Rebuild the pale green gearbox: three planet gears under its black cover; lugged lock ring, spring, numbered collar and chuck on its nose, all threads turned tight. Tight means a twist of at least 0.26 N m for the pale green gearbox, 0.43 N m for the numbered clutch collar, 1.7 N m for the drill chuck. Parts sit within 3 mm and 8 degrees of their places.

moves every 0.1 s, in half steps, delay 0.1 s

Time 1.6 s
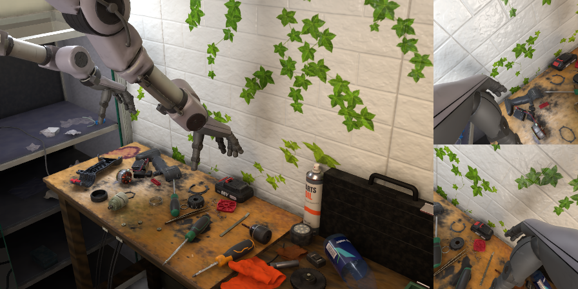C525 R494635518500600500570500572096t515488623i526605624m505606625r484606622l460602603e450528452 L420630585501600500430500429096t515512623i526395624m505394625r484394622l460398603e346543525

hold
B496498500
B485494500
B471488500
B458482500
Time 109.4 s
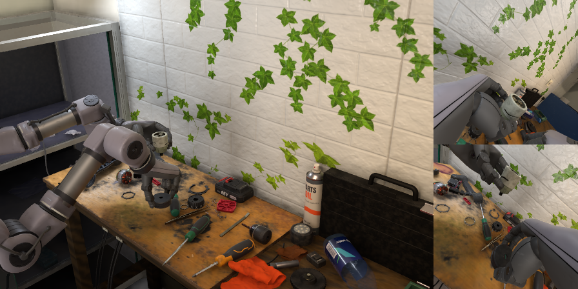C525 R461657510500600500559500581044t515517625i523576625m505576625r488542556l472539551e390650450 L458638545557527422418505442033t515478624i523427625m505435626r488457556l472460551e343623523

R502438527500462500500
R502438527501462502500
R500438527501462502500
R500438527500462500500
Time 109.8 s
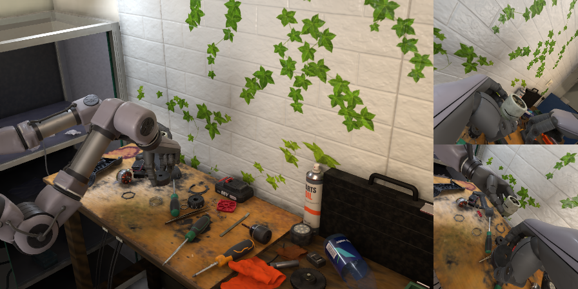C525 R460644516500600500534500594044t515517625i523576625m505576625r488542556l472539551e399642455 L458638545557527422418505442033t515478624i523427625m505435626r488457556l472460551e343623523

R500440527500464500500
R500438527501462502500
R500438527501462502500 Lt505459483i499521494m500521489
R500440527500462500500
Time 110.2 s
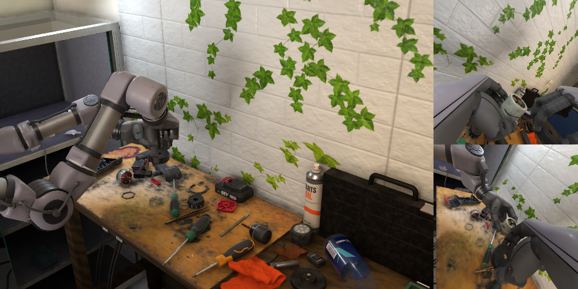C525 R460631522500600500506500600044t515517625i523576625m505576625r488542556l472539551e407631461 L458638545557527422418505442033t515478624i523427625m505435626r488457556l472460551e343623523

R499448530500462500500
R498456534501464502500
R497468540501464502500
R496480541500464500500
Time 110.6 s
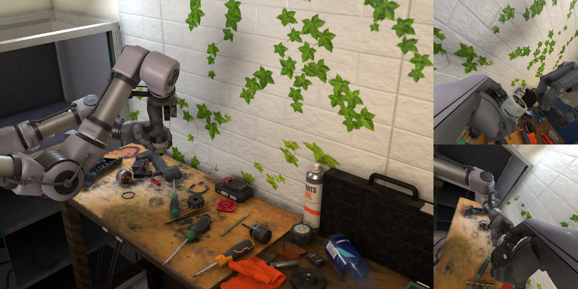C525 R460620529500600500478500598044t515517625i523576625m505576625r488542556l472539551e413618468 L458638545557527422418505442033t515478624i523427625m505435625r488457556l472460551e343623523

R494490548502462499500
R494498551502464499500
R494504548500468500500
R495508539500472500500
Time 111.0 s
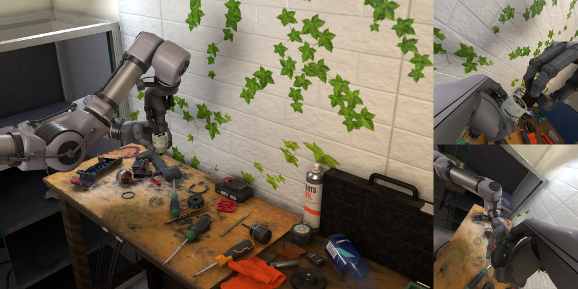C525 R458619539500600500452500588044t515517625i523576625m505576625r488542556l472539551e414604475 L458638545557527422418505442033t515478624i523427625m505435625r488457556l472460551e343623523

R497518527502482499500
R499524511502492499500
R500520503
hold
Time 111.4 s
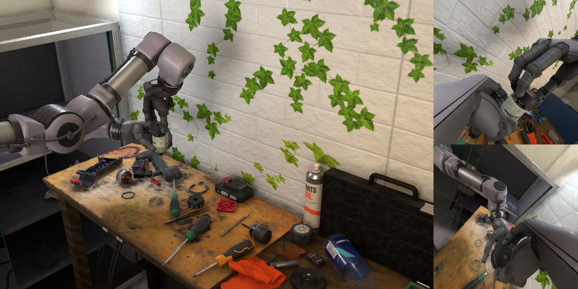C525 R458622544500600500442500581044t515517625i523576625m505576625r488542556l472539551e414596479 L458638545557527422418505442033t515478624i523427625m505435625r488457556l472460551e343623523

hold
hold
R496502501499500490500
R491506502497500481500
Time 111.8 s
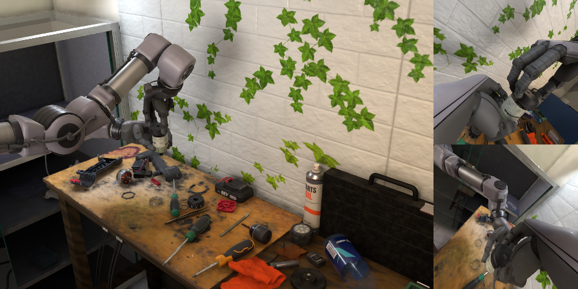C525 R458623544501600501442500581044t515517625i523576625m505576625r488542556l472539551e414596479 L458638545557527422418505442033t515478624i523427625m505435625r488457556l472460551e343623523

R486506505497500476500t506544483i498477494r500501499l500501499
R487506503496500474500
R491506502496500480500
R496506501497500484500
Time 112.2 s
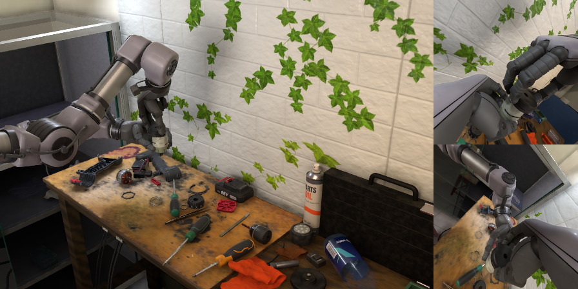C525 R456624544519598498443512581044t515517624i523576625m505576625r488543556l472540550e408605481 L458638545557527422418505442033t515478624i523427625m505435625r488457556l472460551e343623523

R500506500499504490500
R500508500500510497500
R503506500503516500500
R503504500504518499500
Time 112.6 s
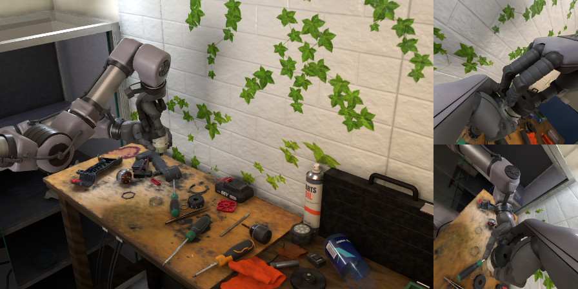C525 R456626544524597497448515584044t515517624i523576625m505576625r488543555l472540550e405608482 L458638545557527422418505442033t515478624i523427625m505435625r488457556l472460551e343623523

R504504499504518499500
R504502499506518500500
R506502500504520502500
R507504499505522503500
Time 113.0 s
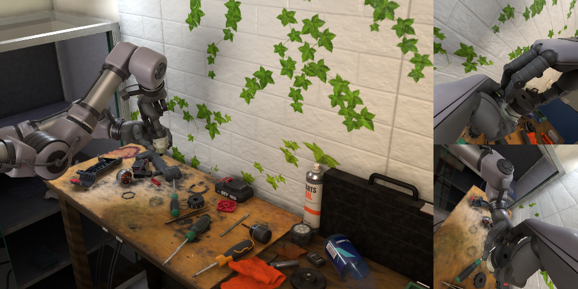C525 R456626544523597498460512591044t515517624i523576625m505576625r488543555l472540550e403612481 L458638545556527422418505443033t515478624i523427625m505435625r488457556l472460551e343623523

R507504499505524509500
R509504498506524516500
R511502498507522520500
R511504498507522520500
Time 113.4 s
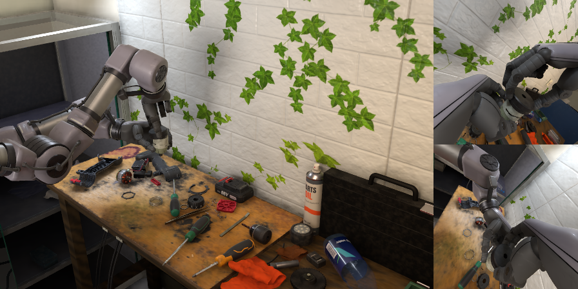C525 R457626544515599498475506597044t515517624i523576625m505576625r488543555l472540550e404614480 L458638545556527422418505442033t515478624i523427625m505435625r488457556l472460551e343623523

R510504499506524522500
R507506499504524523500 L498496501
R507506499503524521500
R507506499502524517500
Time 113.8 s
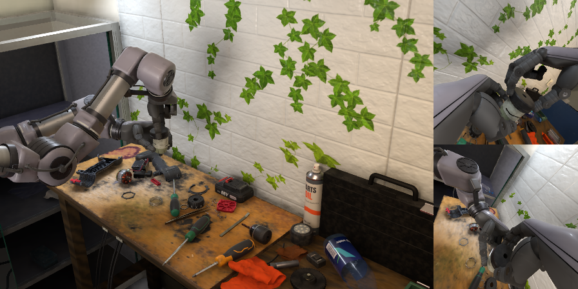C525 R458626544499600500491500600044t515517624i523576625m505576625r488543555l472540550e407614477 L458638545556527422418505443033t515478624i523427625m505434625r488457556l472460551e343623524

R503508500501526507500 L500494500499500498500
R497510500499524496500
R494512502497526487500
R494512502497526487500
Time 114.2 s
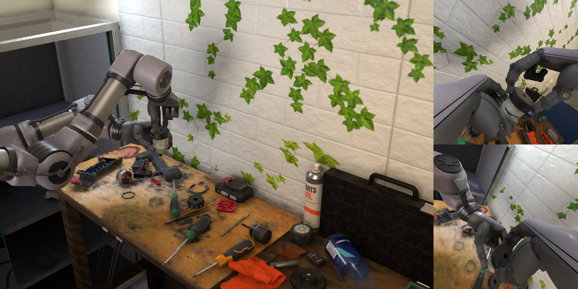C525 R458626544497600501509499600044t514517624i523576625m505576625r488543555l472540550e405616477 L458638545556527422418504443033t514478624i523427625m505434625r488457556l472460551e343623524

R496512501498518491500 L501494502
R500510500
hold
hold
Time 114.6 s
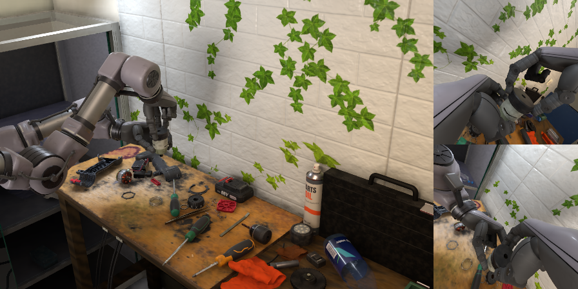C525 R458627545503600500519499598044t514517624i523575625m505576625r488543555l472540550e400620479 L458638545556527422418504443033t513478624i523427625m505433625r488457556l472460551e343622524

R502506496504490502500
R502504493511480501500
R503502492513472499500
R502502493514466498500
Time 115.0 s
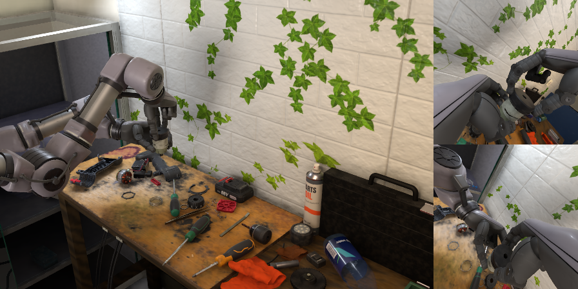C525 R458626544503600505509494599044t515517624i523576625m505576625r488543555l472540550e402621477 L458638546556527422418505443033t513478624i523427625m505434625r488457556l472460551e343623524

R500502494513460497500 Lt509460484i499522494
R499502496510454496500
R502504499504450502500 Lt509458483i499520494m500520492
R506504500499456511500
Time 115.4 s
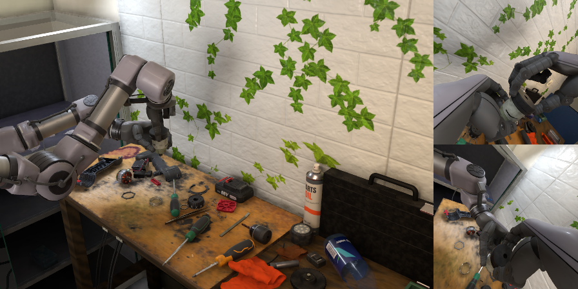C525 R458626543502599513480487597044t517517624i523576625m505576625r488543555l472540550e407620472 L458638545557527422418505442033t514479624i523428625m505435624r488457556l472460551e343623523

R507504502493486514500
R503504503491518511500
R497508503493534504500
R494512502495540494500
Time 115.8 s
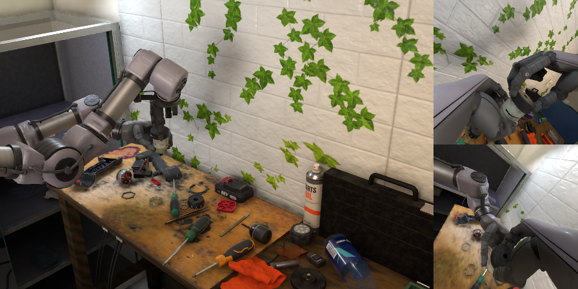C525 R459626543494599509478490597044t516517624i523576625m505576625r488543555l472540550e412613473 L458638545556527422418505443033t515479624i523428625m505435625r488457556l472460551e343623523

R494512502494540490500
R495512504492538491500
R497512505490538495500
R500510506492536499500
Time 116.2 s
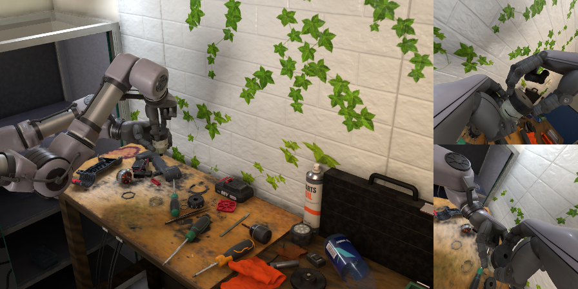C525 R458627544502600505506495600044t514517624i523575625m505576625r488543555l472540550e404620476 L458638545556526422418505443033t515479624i523428625m505435625r488457556l472460551e343622524

R500508503494524500500
hold
R502506499
hold
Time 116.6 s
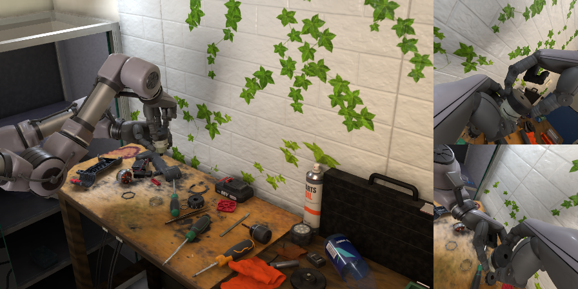C525 R458627544503600502519498598044t513517624i523575625m505576625r488543555l472540550e400621478 L458638545556526421418505443033t515478624i523427625m505434626r488457556l472460551e343622524

R502506499498504501500
R502510499498516501500
R503514500497530503500
R500516500497538503500
R500518500497540500500t509544484i498478495m500476491 Li499523493m500522489
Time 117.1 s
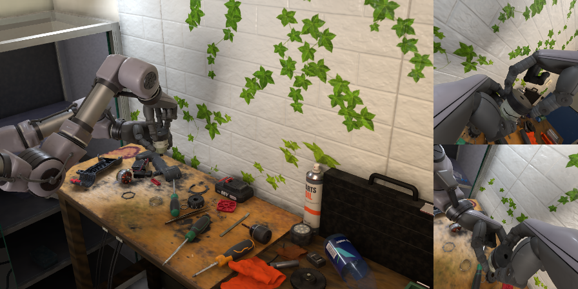C525 R458628545502600501529499596044t512517624i523575625m505576625r488543555l472540550e398622479 L458638545556526421418505443033t515478624i523427625m505434626r488457556l472460551e343622524

R502518499499540498500
R502516499500538500500
R503516497498540501500t510545483
R502514499498540501500 Lt510460484i499523493
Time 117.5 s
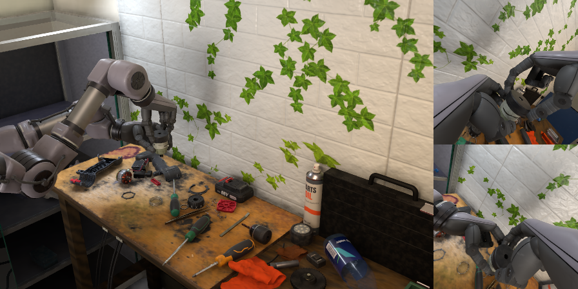C525 R458629545502600501554498584044t512516624i523575625m505576625r488543555l472540550e392624481 L458639545555527421418504443033t514478624i523427625m505434626r488457556l472460551e343622524

R502512499497540500500
R502512499497540500500
R502510499498540501500
R502508499500540500500t510545483
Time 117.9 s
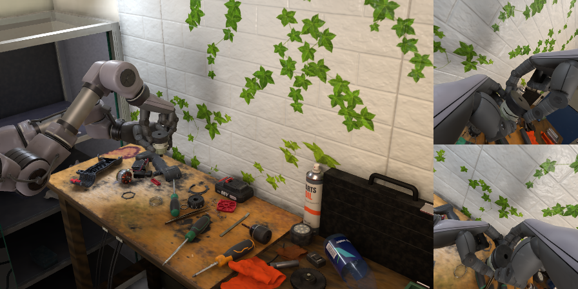C525 R458629545502600500575499566044t513517624i523575625m505576625r488543555l472540550e388623484 L458638545555527421418504444033t515478624i523427625m505434626r488457556l472460551e343622524

R502506499499540498500
R502506499498540501500
R502504499498540501500
R502504499500540500500
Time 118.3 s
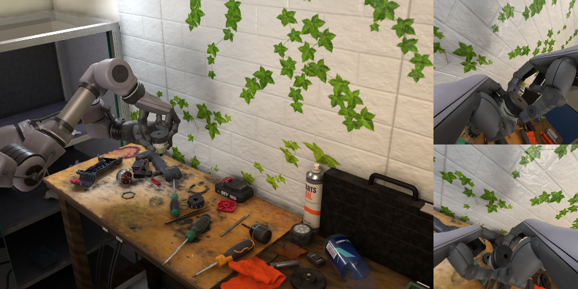C525 R458629545502600500590498543044t513517624i523575625m505576625r488543555l472540550e385622487 L458638545555526421418505444033t515478624i523427625m505434626r488457556l472460551e343622524

R502506499499526498500
hold
Rt511545483
hold
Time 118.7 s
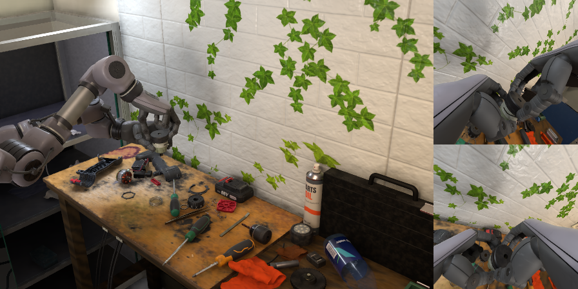C525 R458629545502600499596498527044t514517624i523575625m505576625r488543555l472540550e384620488 L458638545555526421418505444033t515478624i523427625m505434626r488457556l472460551e343622524

hold
R502502499498498501500
R502500499498494501500
R502496499500492500500
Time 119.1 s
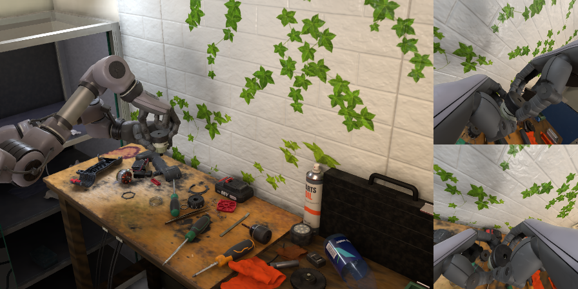C525 R458629545502600499596498528044t517517624i523576626m505575625r488543555l472540550e384620488 L458638545556526421418505444033t516478624i523427625m505434626r488457556l472460551e343622524

R499494498500490500500t505544483i498477494
R499492498500490500500
R500492500500492500500
hold
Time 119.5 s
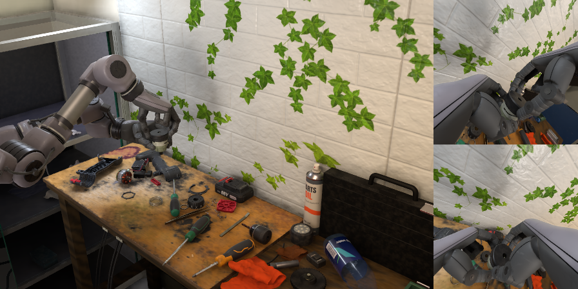C525 R458628545502600499593499536044t519517624i523576626m505575625r488543555l472540550e385620488 L458637545556526421418505443033t517478624i523427625m505435625r488457556l472460551e343622524

Rt502544484
Lt504459484i499521494m500520491
hold
R500496500499502498500
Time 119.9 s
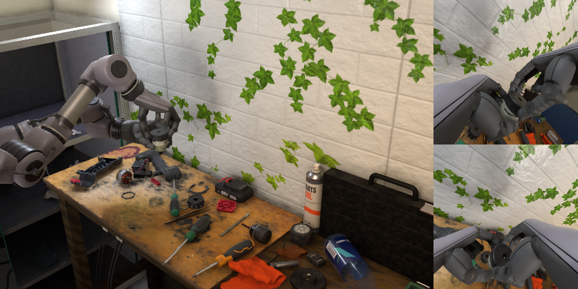C525 R458627545501600499593499538044t518517624i523576626m505576625r488543555l472540550e385620488 L458637545556526422418506443033t518479624i523428625m505435625r488457556l472460551e343623524

R500498500500510500500
R500500500500520500500
R500502500500526500500
R500504500502530499500
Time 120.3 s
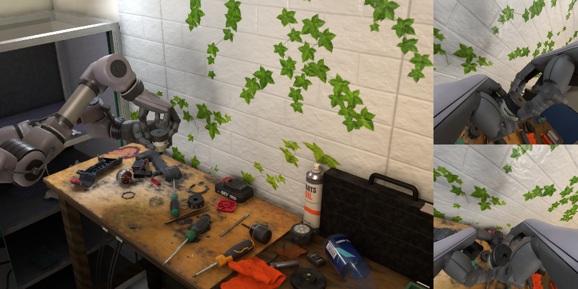C525 R458628545501600499595499531044t517517624i523576626m505576625r488543555l472540550e384620488 L458637545556526422418505443033t517479624i523428625m505435625r488457556l472460551e343623524

R502504499500532497500
R502504499499532498500
R502502499500526500500
R502500499500522500500
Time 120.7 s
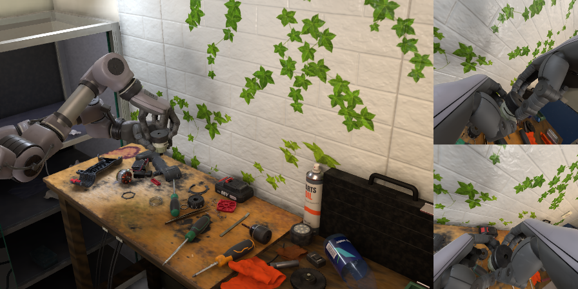C525 R458629545502600499600498510044t512517624i523575625m505576625r488543555l472540550e384617490 L458638545556526421418505443033t515478624i523427625m505434626r488457556l472460551e343622524

hold
Li499523493m500522489
hold
Rt511545484
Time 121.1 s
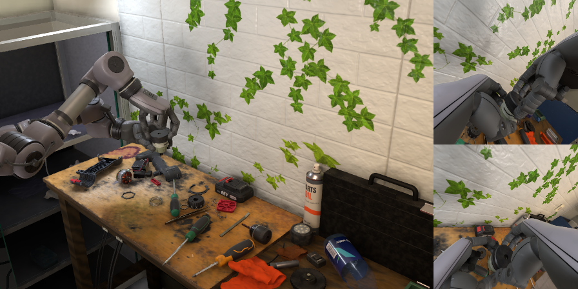C525 R458628545502600499600498501044t512517624i523575625m505576625r488543555l472540550e384616491 L458637545555526421418505444033t515478624i523427625m505434626r488457556l472460551e344622524

Lt505469490i499517496m500517493
Lt502489498i500506499m500506498
Lt500501500i500499500m500499500
hold
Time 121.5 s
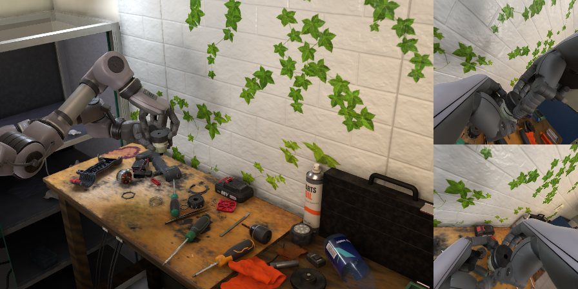C525 R458628545502600499600498501044t514516624i523575625m505576625r488543555l472540550e384616491 L458637545556526421418505444034t514479624i523426626m505434626r488457556l472460551e343622524

Lt501500500
Lt501500500i500500499m500500499
R500498500500502500500 Lt501502500i500498500m500498500
R500498500 Lt501505500i501494500m500491499r500501503l500501502
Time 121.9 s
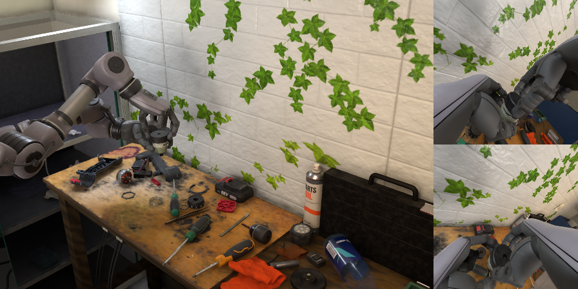C525 R458629544502600499600498500044t518516624i523575625m505575625r488543555l472540550e384616490 L458638546556526422418505443038t514481624i523424625m505432626r488457556l472460551e343623524

Lt501507500i501491500m500487499r500502506l501502505
Rt503545483 Lt501508500i501490500m500487499r500503507l501503506
Lt500505500i501494500r500502506l500502505
Lt500502500i500499500m500497500r500501504l500500504
